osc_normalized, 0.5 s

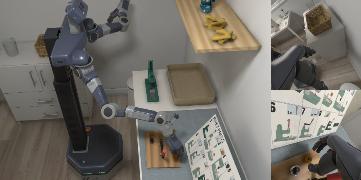R 600 -575 70, 0 0 -100, 62 -79 0, 40, tips 15 19 125, 24 74 126, 6 74 125, -10 40 66, -22 39 59. L 254 696 288, 5 13 -99, 98 17 7, 96, tips 15 12 123, 21 -106 124, 4 -106 125, -13 -107 122, -28 -104 102. Base. Camera 360 -1492 1359, 2 76 -65, 100 -5 -3

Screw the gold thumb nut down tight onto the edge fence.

[-0.004, -0.003, -0.102, 0.000, 0.000, 0.000, 0.16, 0.000, 0.000, 0.000, 0.000, 0.000, 0.000, 0.000, 0.000, 0.000, 0.000, 0.000, 0.000, 0.000, 0.000, 0.000, 0.000, 0.000, 0.000, 0.000, 0.000, 0.000, -1.00, 0.000, 0.000, 0.000, 0.000, 0.000, 0.000, 0.000, 0.000, 0.000, 0.000, 0.000, 0.000, 0.000, 0.000, 0.000, 0.000, 0.000, 0.000]
